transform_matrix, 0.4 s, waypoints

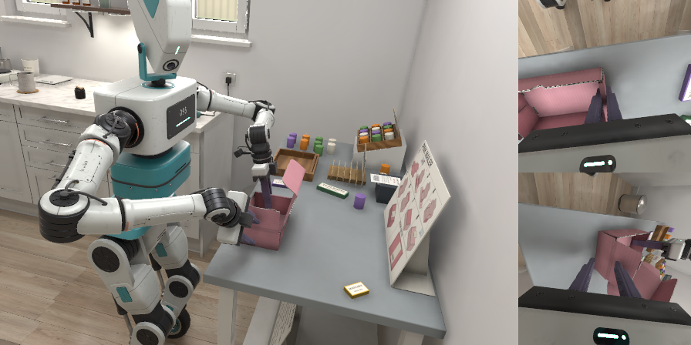R 428 -161 942, 20 71 -68, -1 69 72, 48. L 424 96 889, 22 1 -98, -1 100 0, 9. Base. Camera 623 -1055 1554, -19 89 -42, 97 24 7
right matrix: -0.980 -0.009 0.201 0.428 0.139 0.693 0.708 -0.161 -0.146 0.721 -0.677 0.942; gripper: 0.048
left matrix: -0.976 -0.010 0.216 0.424 -0.009 1.000 0.005 0.096 -0.216 0.003 -0.976 0.889; gripper: 0.009
base: 0.000 0.000 0.000

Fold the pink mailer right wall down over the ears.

right matrix: -0.981 -0.015 0.195 0.428 0.119 0.745 0.656 -0.119 -0.155 0.667 -0.729 0.930
left matrix: -0.977 -0.012 0.211 0.424 -0.011 1.000 0.006 0.096 -0.211 0.003 -0.977 0.889; gripper: 0.004
